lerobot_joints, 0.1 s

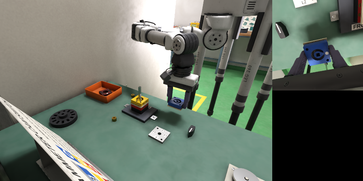R joints 43 93 -87 132 -85 90 -114, 567 140 66, -1 0 -100, 40 -92 0, 55. Torso joints 633. Base. Camera 945 510 390, -41 -78 -47, -88 48 -1
{"j1.pos": 43.0, "j2.pos": 93.4, "j3.pos": -86.9, "j4.pos": 131.9, "j5.pos": -85.0, "j6.pos": 90.1, "j7.pos": -114.3, "grip.pos": 50, "t1.pos": 632.6, "forward.pos": 0.0, "left.pos": 0.0, "turn_left.pos": 0.0}

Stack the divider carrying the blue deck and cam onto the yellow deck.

{"j1.pos": 45.3, "j2.pos": 96.2, "j3.pos": -80.8, "j4.pos": 128.7, "j5.pos": -79.0, "j6.pos": 93.4, "j7.pos": -119.1, "grip.pos": 41, "t1.pos": 632.5, "forward.pos": 0.0, "left.pos": 0.0, "turn_left.pos": 0.0}
